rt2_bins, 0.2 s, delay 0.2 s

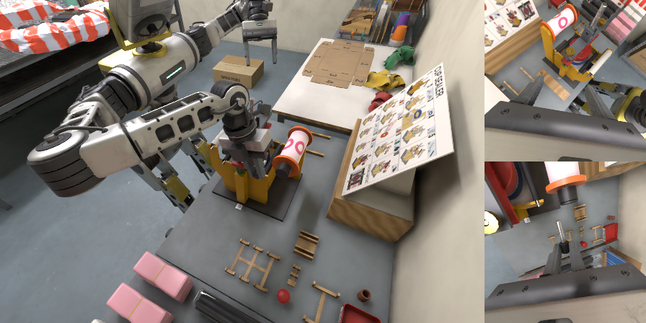R 471 -171 297, 28 0 -96, 96 0 28, 16. L 312 214 386, 33 -52 -79, -85 -53 0, 79. Base. Camera 624 -506 749, -33 58 -74, 89 45 -5

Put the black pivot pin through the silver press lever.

0 103 152 131 128 128 128 255 128 128 128 128 128 128 71 128 128 128
